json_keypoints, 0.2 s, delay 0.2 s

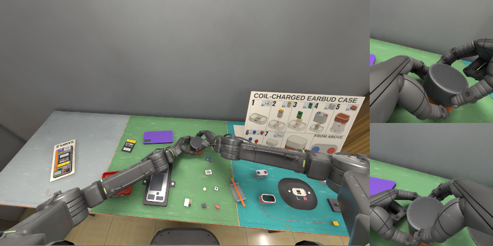R 493 -61 853, 5 55 -83, 99 -11 -1, 60, tips 13 4 105, 21 76 105, 5 76 105, -8 36 47, -18 35 43. L 493 -45 823, 9 -86 -50, -99 -10 0, 57, tips 13 -4 105, 19 -74 105, 5 -73 106, -9 -36 47, -18 -35 43. Base. Camera 130 -1 1438, 64 0 -77, 0 -100 0
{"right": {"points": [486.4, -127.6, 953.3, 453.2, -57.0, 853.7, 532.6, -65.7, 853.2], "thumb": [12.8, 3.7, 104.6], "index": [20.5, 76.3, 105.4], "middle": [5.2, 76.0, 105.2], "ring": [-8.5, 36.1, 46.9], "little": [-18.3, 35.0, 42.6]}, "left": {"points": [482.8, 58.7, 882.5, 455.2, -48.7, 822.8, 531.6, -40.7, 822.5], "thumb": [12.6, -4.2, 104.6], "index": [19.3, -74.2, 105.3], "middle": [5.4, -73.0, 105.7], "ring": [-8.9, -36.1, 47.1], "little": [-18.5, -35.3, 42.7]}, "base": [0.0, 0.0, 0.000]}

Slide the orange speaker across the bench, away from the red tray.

{"right": {"points": [486.5, -127.4, 952.8, 448.1, -56.4, 853.3, 537.5, -65.9, 852.5], "thumb": [12.7, -3.1, 103.4], "index": [20.4, 83.0, 105.1], "middle": [5.2, 82.7, 105.1], "ring": [-7.7, 34.9, 47.8], "little": [-18.2, 34.0, 43.6]}, "left": {"points": [483.1, 58.9, 881.4, 462.8, -47.8, 821.6, 524.3, -41.4, 821.4], "thumb": [14.9, -50.1, 91.6], "index": [17.1, -47.6, 101.3], "middle": [5.0, -53.9, 101.7], "ring": [-9.1, -36.4, 47.0], "little": [-18.2, -35.3, 42.6]}, "base": [0.0, 0.1, 0.000]}
